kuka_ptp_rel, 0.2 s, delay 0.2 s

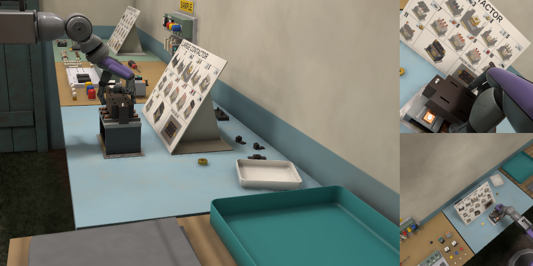R joints -23 91 71 1 -55 0, 646 279 136, -3 0 -100, 92 39 -3, 42, tips 15 5 122, 15 89 122, 7 36 86, -9 31 78, -18 32 70. Torso joints 683. Base. Camera 958 -906 479, -6 94 -34, 99 8 5

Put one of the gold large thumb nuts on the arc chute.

PTP_REL {A1 -0.14, A2 2.26, A3 1.1, A4 0.04, A5 -2.30, A6 -0.09}
GRIP(30.2)
SET_thumb({thumb_x 0.0, thumb_y 7.0, thumb_z 0.0})
SET_index({index_x 0.0, index_y -1.9, index_z 0.0})
